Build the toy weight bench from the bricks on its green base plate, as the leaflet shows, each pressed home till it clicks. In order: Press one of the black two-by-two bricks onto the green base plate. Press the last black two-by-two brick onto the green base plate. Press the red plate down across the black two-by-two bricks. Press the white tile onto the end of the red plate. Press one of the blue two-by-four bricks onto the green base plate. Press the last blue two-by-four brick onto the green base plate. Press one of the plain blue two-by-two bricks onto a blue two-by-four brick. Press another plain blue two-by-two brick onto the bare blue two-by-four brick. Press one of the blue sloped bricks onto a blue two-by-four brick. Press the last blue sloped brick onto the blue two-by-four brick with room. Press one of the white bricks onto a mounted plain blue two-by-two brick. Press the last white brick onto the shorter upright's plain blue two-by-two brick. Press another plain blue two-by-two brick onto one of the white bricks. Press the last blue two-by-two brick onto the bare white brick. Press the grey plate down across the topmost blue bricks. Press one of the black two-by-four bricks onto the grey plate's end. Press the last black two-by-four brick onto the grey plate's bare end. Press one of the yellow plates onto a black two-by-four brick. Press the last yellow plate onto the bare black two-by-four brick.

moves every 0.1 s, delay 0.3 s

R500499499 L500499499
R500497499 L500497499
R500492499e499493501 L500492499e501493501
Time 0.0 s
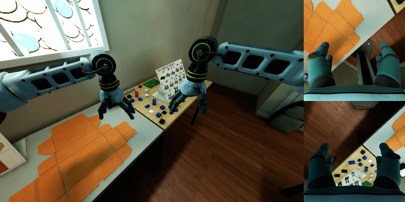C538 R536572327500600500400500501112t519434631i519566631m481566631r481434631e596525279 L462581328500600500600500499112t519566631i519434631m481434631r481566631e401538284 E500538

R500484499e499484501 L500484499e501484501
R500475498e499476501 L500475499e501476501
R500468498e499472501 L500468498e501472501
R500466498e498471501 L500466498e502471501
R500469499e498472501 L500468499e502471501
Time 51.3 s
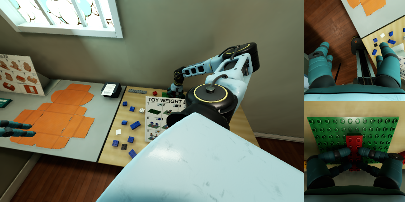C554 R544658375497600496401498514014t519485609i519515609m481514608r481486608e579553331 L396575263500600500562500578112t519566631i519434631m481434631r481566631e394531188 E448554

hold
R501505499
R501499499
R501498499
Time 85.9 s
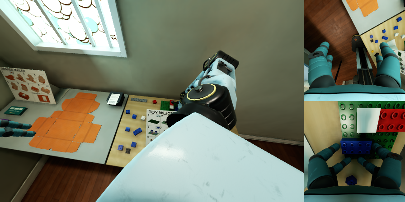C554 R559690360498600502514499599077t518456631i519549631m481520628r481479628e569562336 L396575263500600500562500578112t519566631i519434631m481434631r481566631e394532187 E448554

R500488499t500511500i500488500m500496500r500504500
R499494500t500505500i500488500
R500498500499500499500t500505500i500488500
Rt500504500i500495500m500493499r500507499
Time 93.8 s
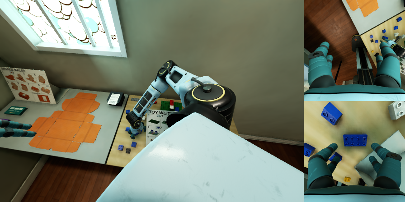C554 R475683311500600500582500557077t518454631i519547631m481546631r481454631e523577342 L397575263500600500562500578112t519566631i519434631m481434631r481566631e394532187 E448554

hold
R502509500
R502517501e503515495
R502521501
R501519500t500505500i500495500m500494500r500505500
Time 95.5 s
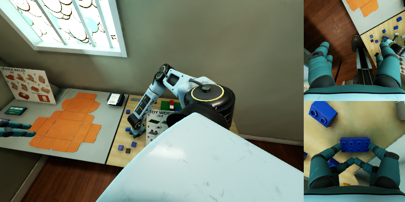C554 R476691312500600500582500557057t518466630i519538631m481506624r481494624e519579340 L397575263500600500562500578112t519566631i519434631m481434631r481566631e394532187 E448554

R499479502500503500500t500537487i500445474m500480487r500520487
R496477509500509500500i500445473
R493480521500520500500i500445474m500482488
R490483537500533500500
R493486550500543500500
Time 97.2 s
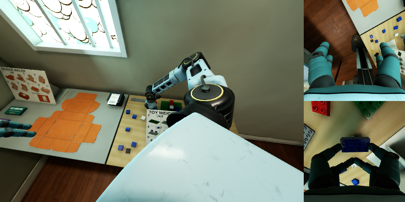C554 R501680357501600499554499416057t518466630i519538631m481505624r481495624e549568344 L397575263500600500562500578112t519566631i519434631m481434631r481566631e394532187 E448554

R543509513501533500500
R528510507501521500500
R514510503
R505508500
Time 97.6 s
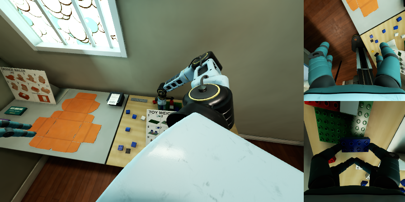C554 R522683365501600498500498400057t518466630i519538631m481505624r481495624e558566341 L397575263500600500562500578112t519566631i519434631m481434631r481566631e394532187 E448554

hold
R500501498500500500500
R500500498
hold
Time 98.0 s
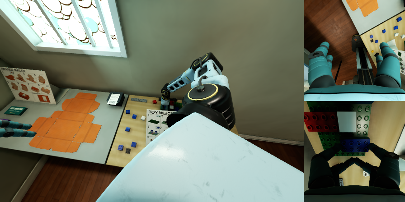C554 R527687367501600499487499401057t518466630i519538631m481505624r481495624e559567340 L397575263500600500562500578112t519566631i519434631m481434631r481566631e394532187 E448554

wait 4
R499499498
hold
hold
hold
R500500499500501500500
R499501499
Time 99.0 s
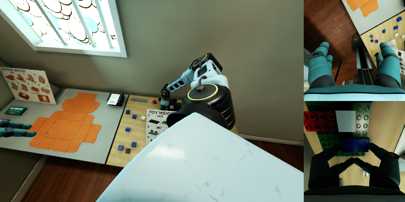C554 R527687366501600499487499401057t518466630i519538631m481505624r481495624e559568340 L397575263500600500562500578112t519566631i519434631m481434631r481566631e394532187 E448554

R499502499
R500503499
R501505499e492502503
R501507499e492504502
R500507499
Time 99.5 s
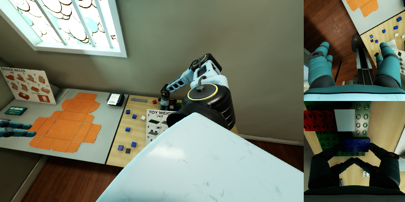C554 R526687366500600498486498401057t518466630i519538631m481505624r481495624e558568341 L397575263500600500562500578112t519566631i519434631m481434631r481566631e394532187 E448554

R500509499
R500511499
R500513499
R501512498
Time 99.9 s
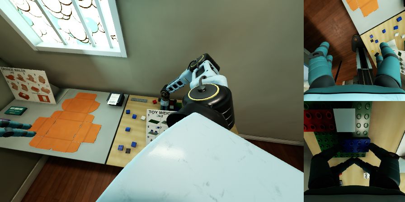C554 R526689367501600498486499401056t518466630i519538631m481505624r481495624e557569342 L397575263500600500562500578112t519566631i519434631m481434631r481566631e394532188 E448554

hold
R500504498
R500498499
R500497499
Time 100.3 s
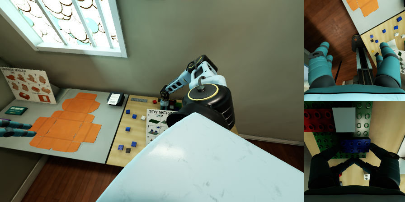C554 R526690368502600499486499401056t518466630i519538631m481505624r481495624e555570342 L396575263500600500562500578112t519566631i519434631m481434631r481566631e394532189 E448554

hold
hold
R501498497500500501500
hold
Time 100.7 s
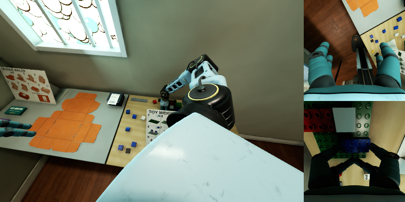C554 R526690367501600498486499401056t518466630i519539631m481505624r481495624e556569341 L396575263500600500562500578112t519566631i519434631m481434631r481566631e394532187 E448554

hold
hold
Rt500525494i500460488m500488493r500512493
R500498499t500506499i500490499m500497498r500503498
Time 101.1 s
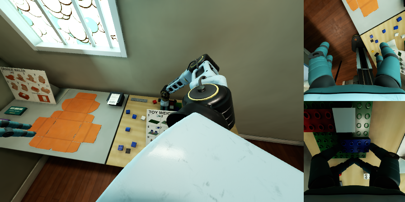C554 R526690366500600498486498401056t518466630i519538631m481505624r481495624e557569341 L397575263500600500562500578112t519566631i519434631m481434631r481566631e394532187 E448554

R500497499t500498500i500501500m500501500r500499500
Rt500496500i500503500m500503500r500497500
R500497499t500494500i500506500m500509502r500491502
R500495499t500486500i500514499m500530506r500470505
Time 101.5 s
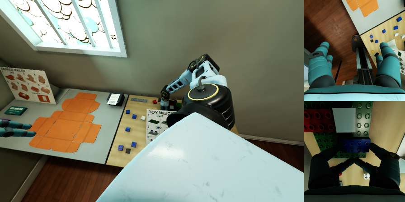C554 R526689366500600498486498401059t518465630i519540631m481506624r481494624e557569341 L397575263500600500562500578112t519566631i519434631m481434631r481566631e394532187 E448554

R500484499t500490501i500511500m500531506r500469506
R499472498t500498501i500503500m500526504r500474504
R493465495500499500500i500495500m500515501
R484466491500496500500t500506500i500495500m500492501r500508501
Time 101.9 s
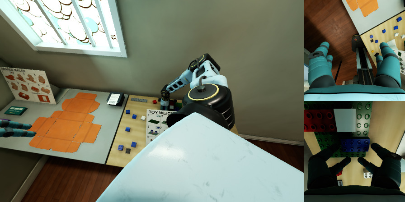C554 R526688366500600498486498401078t518455631i519549631m481522629r481477628e557568341 L397575263500600500562500578112t519566631i519434631m481434631r481566631e394532187 E448554

R467470485500493500500t500511500i500489500r500512500
R453474479500490500500t500511500i500489500m500488500r500512500
R443478475500488500500t500512500i500489500m500489500r500511500
R440482473500487500500t500512500i500489500m500494500r500505500
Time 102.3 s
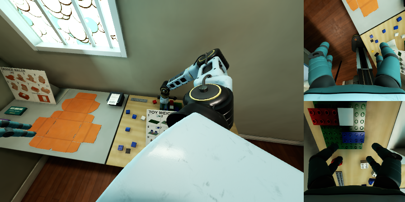C554 R523678365500600499488499401074t518457631i519547631m481536631r481464631e563563340 L397575263500600500562500578112t519566631i519434631m481434631r481566631e393532187 E448554

R441486472500487500500t500511500i500488500m500495500r500505500e469506511
R442490471500487500500t500506500i500488500e464507511
R443493468500487500500t500503499i500495499m500494499r500506499
R445496465500487500500t500513496i500482495m500480493r500520493
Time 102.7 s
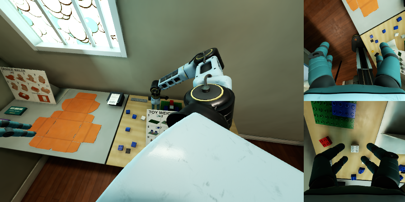C554 R505671357501600499502499400046t518472631i519534631m481524631r481475631e559563341 L397575263500600500562500578112t519566631i519434631m481434631r481566631e394532187 E448554

R447498461500487501500t500503499i500495499m500496499r500504499
R451501457500487501500t500498501i500498501m500505501r500496501
R455503453500487501500r500490503
R459505449500487501500
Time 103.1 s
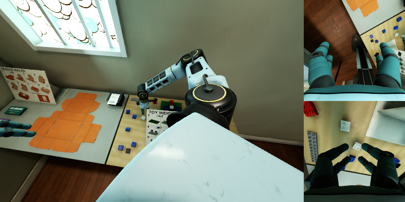C554 R485668347501600499517499402022t518483629i519520629m481513629r481486629e547566345 L397575263500600500562500578112t519566631i519434631m481434631r481566631e394532187 E448554

R462507446500487501500e455515494
R465509444500487501500
R467511442500487500500
R469512442500487500500
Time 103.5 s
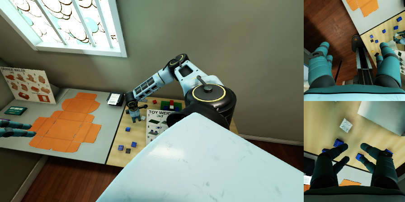C554 R470670331501600499532499405028t518478631i519522631m481521631r481479631e533571345 L397575263500600500562500578112t519566631i519434631m481434631r481566631e394532187 E448554

R470512441500487500500
R470512441500487501500
R471513441500487501500e456518471
R472513443500488501500e458516469
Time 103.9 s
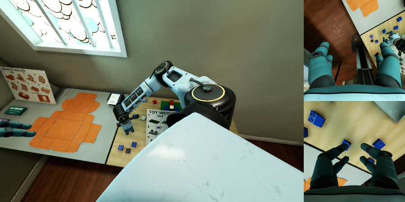C554 R459674312501600500547499411028t518478631i519522631m481522631r481478631e518577341 L397575263500600500562500578112t519566631i519434631m481434631r481566631e394532187 E448554

R477513453500490501500
R484512466500492501500
R491512481
R497511492
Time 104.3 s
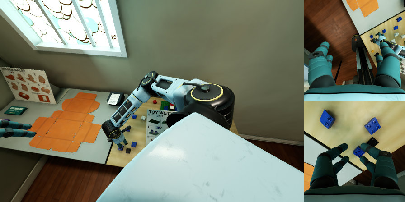C554 R448679293501600500559499419028t518478631i519522631m481522631r481478631e503583332 L397575263500600500562500578112t519566631i519434631m481434631r481566631e394532187 E448554

R500507498
hold
hold
hold
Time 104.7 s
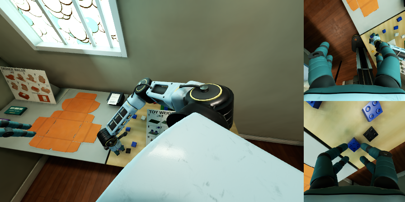C554 R445683286501600500563500423028t518478631i519522631m481522631r481478631e497587325 L397575263500600500562500578112t519566631i519434631m481434631r481566631e394532187 E448554

hold
hold
R502500500
R502500501
hold
R502500501
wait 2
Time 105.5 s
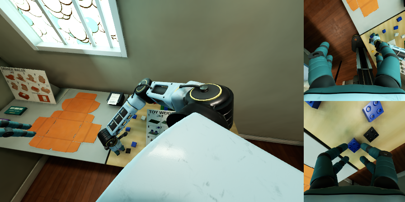C554 R445683286500600500563500423028t518478631i519522631m481522631r481478631e497587325 L397575263500600500562500578112t519566631i519434631m481434631r481566631e394532187 E448554

hold
R502508500
R503516500
R503520500
R502518499t500505500i500494500m500495500r500505500
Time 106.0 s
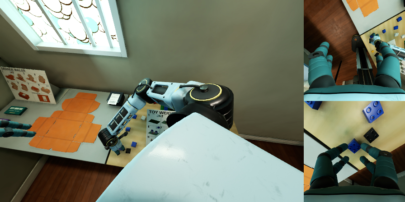C554 R445683287500600500563500423028t518478631i519522631m481522631r481478631e497587325 L397575263500600500562500578112t519566631i519434631m481434631r481566631e394532187 E448554

R501512499
R501507500t500505500i500494500r500505500
Rt500505500i500494500m500495500r500505500
Rt500505500i500494500m500495500r500505500
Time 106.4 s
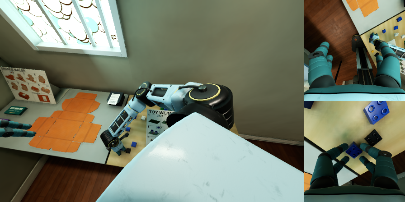C554 R446690287500600500563500423024t518480631i519520631m481520631r481480631e497590323 L397575263500600500562500578112t519566631i519434631m481434631r481566631e394532187 E448554

Rt500505500i500494500m500495500r500505500
Rt500505500i500497500m500495500r500505500
Rt500505498i500492497m500493497r500508497
Rt500513493i500479489m500480490r500520490
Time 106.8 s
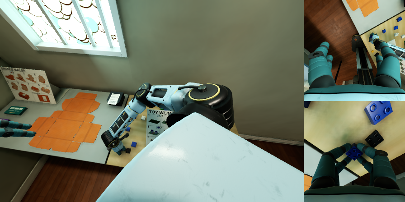C554 R446691287500600500563500423011t518486631i519513632m481514631r481486631e497591322 L397575263500600500562500578112t519566631i519434631m481434631r481566631e394532187 E448554

Rt500520488i500468480m500469481r500531481
Rt500520489i500468479m500469481r500531480
Rt499518490m500470481
hold
R501495499i500471481
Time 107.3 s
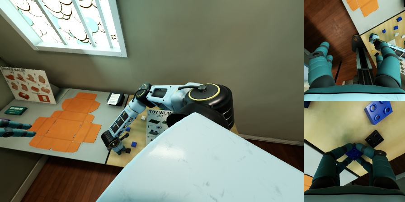C554 R446691287500600500563500423004t519490629i519510631m481511630r481489630e497591322 L397575263500600500562500578112t519566631i519434631m481434631r481566631e394532187 E448554

R501486499t499516491
R503479503
R507476511
R513478523
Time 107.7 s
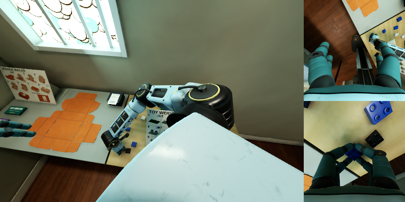C554 R446691287500600500563500423002t520491629i519509630m481511630r481489630e497591322 L397575263500600500562500578112t519566631i519434631m481434631r481566631e394532187 E448554

R521480537
R527482548e532478532
R531483555e537476532
R532485557500501500500t498515492i501471481m501470481r501531480e539476528
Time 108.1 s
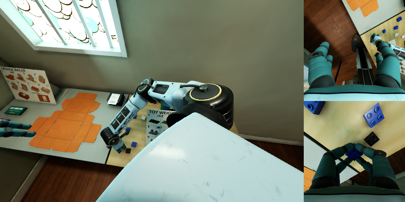C554 R448683290500600500563500423002t520492628i519509630m481511630r481489630e500587328 L397575263500600500562500578112t519566631i519434631m481434631r481566631e394532187 E448554

R533488558e541478524
R533489557
R534491556500501499500
R536492555
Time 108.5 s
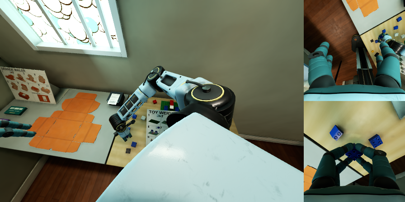C554 R457678307500600500563500423002t520492628i519509630m481511630r481489630e512579338 L397575263500600500562500578112t519566631i519434631m481434631r481566631e394532187 E448554

R538494554500501499500
R542496552
R546498548500501500500t498515493i501471481m501469480r501531480
R551499543i501471481m501469480r501531480
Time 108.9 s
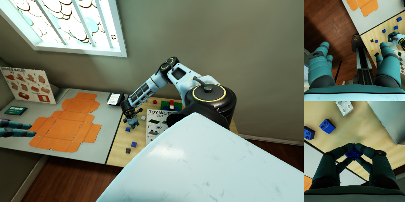C554 R468674326500600500562500422002t520491629i519509630m481511630r481489630e526573344 L397575263500600500562500578112t519566631i519434631m481434631r481566631e394532187 E448554

R555500538i501471481m501470480r501531479e540486498
R558501533t498516492i501471481m501469480r501531479e538486496
R560503528500501499500i501471481m501469480r501531479
R562504524i502471482m502470481r502531480
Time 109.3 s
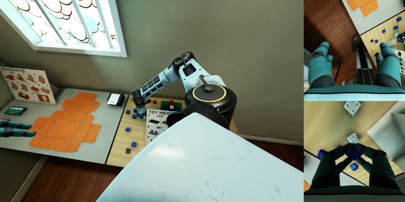C554 R483674343500600499562500421002t520491629i519509630m481511630r481489630e541568345 L397575263500600500562500578112t519566631i519434631m481434631r481566631e394532187 E448554

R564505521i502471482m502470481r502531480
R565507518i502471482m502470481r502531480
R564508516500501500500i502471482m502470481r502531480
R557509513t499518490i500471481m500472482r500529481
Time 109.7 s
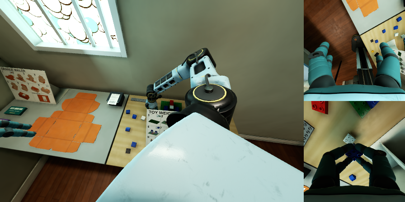C554 R503675354500600499561499421003t519491629i519509630m481511630r481489630e554564343 L397575263500600500562500578112t519566631i519434631m481434631r481566631e394532187 E448554

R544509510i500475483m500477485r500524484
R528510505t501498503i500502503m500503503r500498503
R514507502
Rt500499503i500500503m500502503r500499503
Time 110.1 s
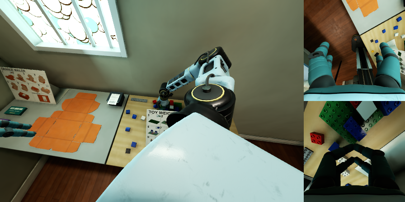C554 R524677360500600499560499420000t518494628i519504628m481505627r481495628e565561339 L397575263500600500562500578112t519566631i519434631m481434631r481566631e394532187 E448554

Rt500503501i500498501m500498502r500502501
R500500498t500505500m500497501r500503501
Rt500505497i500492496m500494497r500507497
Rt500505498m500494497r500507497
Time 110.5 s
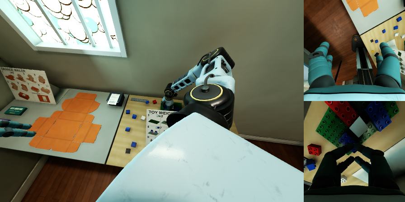C554 R531680361500600499560499420000t519491631i519506631m481508630r481493631e566561338 L396575263500600500562500578112t519566631i519434631m481434631r481566631e394532187 E448554

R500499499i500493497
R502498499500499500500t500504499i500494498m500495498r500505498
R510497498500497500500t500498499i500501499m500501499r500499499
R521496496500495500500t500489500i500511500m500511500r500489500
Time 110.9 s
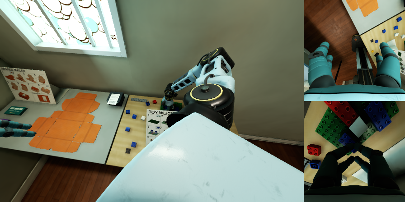C554 R531680361500600499560499420000t519493631i519505631m481507631r481494631e566561339 L397575263500600500562500578112t519566631i519434631m481434631r481566631e394532187 E448554

R538496493500490500500t500485500i500516500m500515500r500484500
R551496491501487500500i500514500
R560496490501484500500
R562497489501483500500
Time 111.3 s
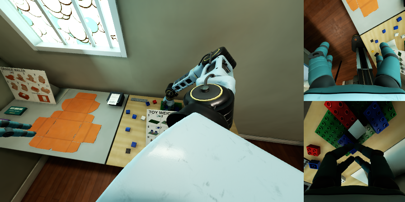C554 R534680361500600499562499422002t519490631i519508631m481509631r481492631e568560338 L397575263500600500562500578112t519566631i519434631m481434631r481566631e394532187 E448554

R562498490500483500500
R562499490500484500500
R562500490500484500500
R562501490501483500500
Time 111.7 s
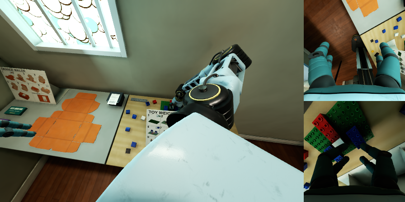C554 R552679358500600499575500434027t519478631i519521631m481522631r481478631e575555333 L397575263500600500562500578112t519566631i519434631m481434631r481566631e393532187 E448554

R562502490501483500500e505498497
R559504490501484500500e500502498
R548505492500487500500e498507500
R534507495500491500500e496510502
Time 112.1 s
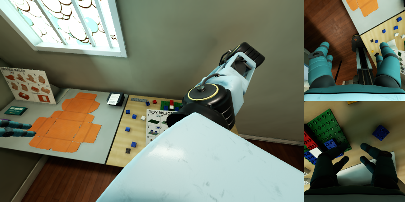C554 R573679355500600499586500449028t519478631i519522631m481522631r481478631e580552329 L396575263500600500562500578112t519566631i519434631m481434631r481566631e394532187 E448554

R518509497500495500500e492511505
R508509499
R502506500
hold
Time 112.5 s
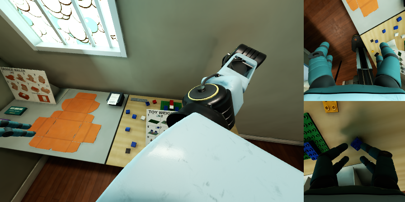C554 R590681352500600499593500463028t519478631i519522631m481522631r481478631e580553329 L396575263500600500562500578112t519566631i519434631m481434631r481566631e393532187 E448554

hold
hold
hold
hold
